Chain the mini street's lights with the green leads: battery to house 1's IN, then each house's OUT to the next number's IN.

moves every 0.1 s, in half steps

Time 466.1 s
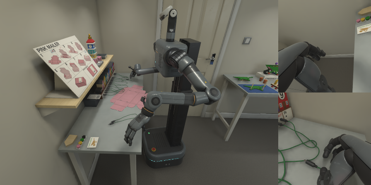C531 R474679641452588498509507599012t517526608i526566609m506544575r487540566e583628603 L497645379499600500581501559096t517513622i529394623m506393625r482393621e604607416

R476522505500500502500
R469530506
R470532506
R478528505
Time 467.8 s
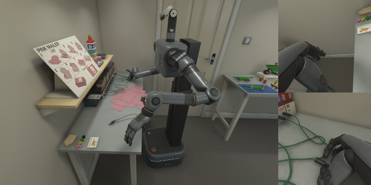C531 R467688643452587498509507599011t518527607i526565609m506544575r487540566e576631604 L497645379499600500581501559096t517513622i529394623m506393625r482393621e604607416

hold
Ri499495500
Rt500502500i500495500
Ri500495500
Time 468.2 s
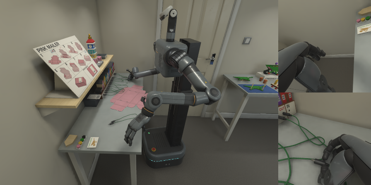C531 R467688643452587498509507599004t518531607i525559609m506544575r487540566e576631603 L497645379499600500581501559096t517513622i529394623m506393625r482393621e604607416

Rt500502500i500495500
Rt499503501i499495500
Rt499503501i499495500
Rt500501500i500498499m500500499
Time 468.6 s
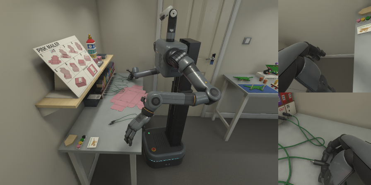C531 R467688643451587499509507599000t518532608i525555610m506544575r487540566e576631603 L497645379499600500581501559096t517513622i529394623m506393625r482393621e604607416

Rt500504498i500495497m500500497r500500497
R500504502
R500500502m500500497r500500497
R500494500t500504499m500500497r500500497
